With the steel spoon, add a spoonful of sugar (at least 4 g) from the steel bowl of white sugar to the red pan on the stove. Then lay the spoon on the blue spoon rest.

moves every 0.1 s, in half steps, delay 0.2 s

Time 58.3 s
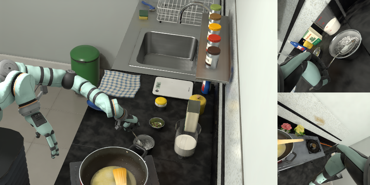C538 R440725466500600501567501426081t513490603i518589604m503590605e364704443 L508836602500600509408503460000t515471589i516455592m505471582e430789638

hold
hold
hold
hold
hold
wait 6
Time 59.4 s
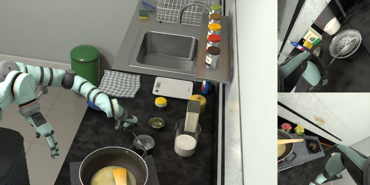C538 R440725466500600501567501426081t513490603i518589604m503590605e364704443 L508836601500600509408503460000t515471589i516455592m505471582e430789638

hold
hold
hold
hold
hold
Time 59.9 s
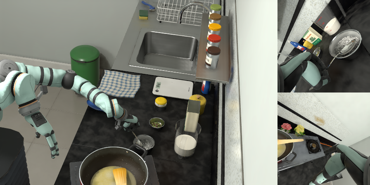C538 R440725466500600501567501426081t513490603i518589604m503590605e364704443 L508836602500600509408503460000t515471589i516455592m505471582e430789638

hold
hold
hold
hold
hold
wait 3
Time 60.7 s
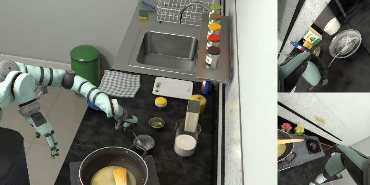C538 R440725466500600501567501426081t513490603i518589604m503590605e364704443 L508836602500600509408503460000t515471589i516455592m505471582e430789638

hold
hold
hold
hold
hold
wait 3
